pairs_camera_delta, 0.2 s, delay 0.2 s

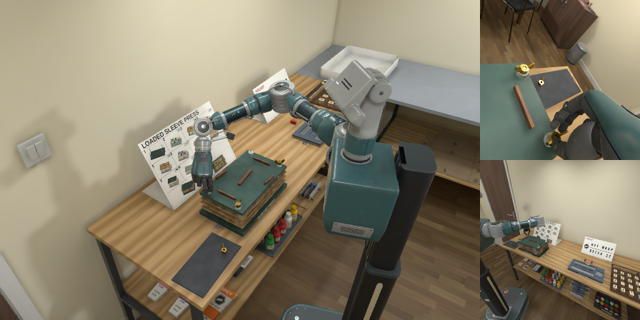R -117 99 1359, 1 79 62, 2 62 -79, 10, tips 11 36 123, 24 60 126, 7 63 126, -10 40 65, -22 39 58. Base. Camera 1062, 0 -79 -61

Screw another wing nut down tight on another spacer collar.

position x=-1 y=+3 z=+1 rotation rx=-0.4 ry=+25.1 rz=+19.7 grip=+1 thumb thumb_x=+4 thumb_y=-3 thumb_z=+0 index index_x=+0 index_y=-1 index_z=-1 middle middle_x=-1 middle_y=-3 middle_z=-1 ring ring_x=+0 ring_y=+0 ring_z=+0 little little_x=+0 little_y=+0 little_z=-1 | base forward=+0 left=+0 turn_left=+0.0
